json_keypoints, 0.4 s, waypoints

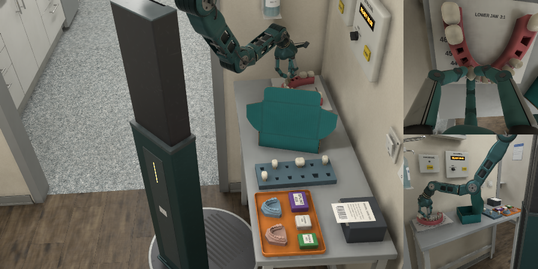R 597 28 84, 7 -17 -98, -93 -38 0, 15, tips 0 -15 152, 14 8 152, -14 8 152. Base. Camera -745 -1003 1135, 48 60 -63, 74 -67 -7
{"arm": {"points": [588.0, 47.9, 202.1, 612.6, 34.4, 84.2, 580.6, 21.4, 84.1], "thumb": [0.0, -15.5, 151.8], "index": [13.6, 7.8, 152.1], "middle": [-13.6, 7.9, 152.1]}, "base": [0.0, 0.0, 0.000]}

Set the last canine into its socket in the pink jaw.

{"arm": {"points": [587.5, 47.4, 183.7, 605.3, 31.2, 65.7, 586.5, 23.5, 65.7], "thumb": [0.0, -0.5, 144.5], "index": [-7.4, -1.2, 140.1], "middle": [7.2, -3.0, 138.9]}, "base": [-0.3, 0.0, 0.000]}
